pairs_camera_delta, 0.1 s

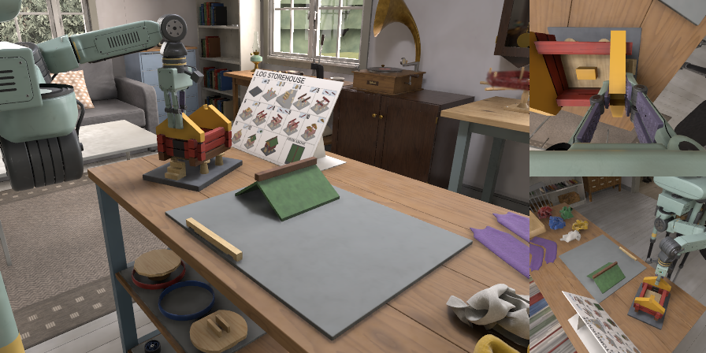R -241 -156 1156, 0 93 36, -45 33 -83, 19. Base. Camera 1253, 0 -93 -37

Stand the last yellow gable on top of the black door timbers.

position x=+0 y=+3 z=+2 grip=-10
